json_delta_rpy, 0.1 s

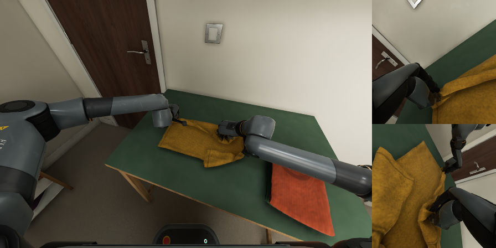R 518 -195 38, 34 -23 -91, 55 83 -1, 0, tips 18 42 122, 24 57 123, 6 52 125, -13 51 121. L 656 58 37, 34 -5 -94, -93 12 -34, 0, tips 16 -32 123, 24 -48 124, 6 -48 125, -13 -47 121. Base. Head 0 46. Camera 131 0 524, 70 0 -72, 0 -100 0

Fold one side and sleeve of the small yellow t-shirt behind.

{"right": {"position": {"x": 3.6, "y": -0.9, "z": 4.1}}, "left": {"position": {"x": 1.8, "y": -1.1, "z": 2.1}}}
